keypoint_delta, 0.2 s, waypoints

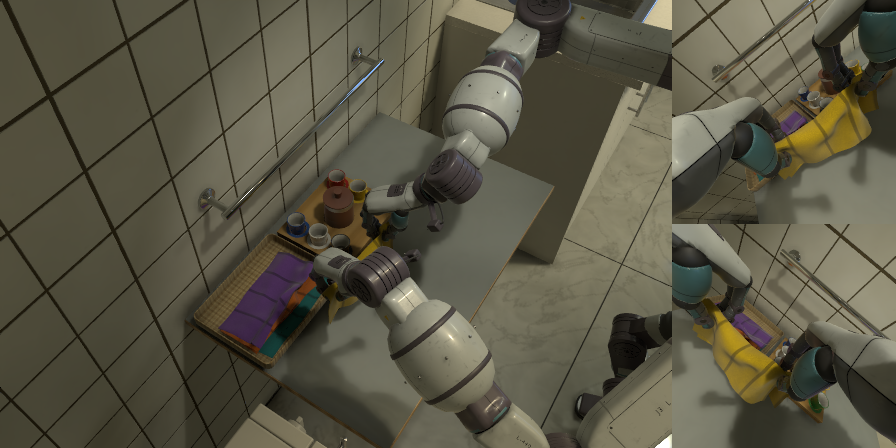R 76 1120 874, -6 100 3, -92 -7 38, 0, tips 22 51 152, 30 70 154, 6 68 153. L -24 1133 731, -4 100 4, 70 6 -72, 0, tips 22 -51 151, 30 -70 153, 6 -69 153. Base. Camera 1278, -2 78 63, 100 2 0

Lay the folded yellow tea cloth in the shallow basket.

R476500466499500500499500500t501507498i500495498m500499500 L476500466502500497496500504t500494498i500505498m500501499 B500500500
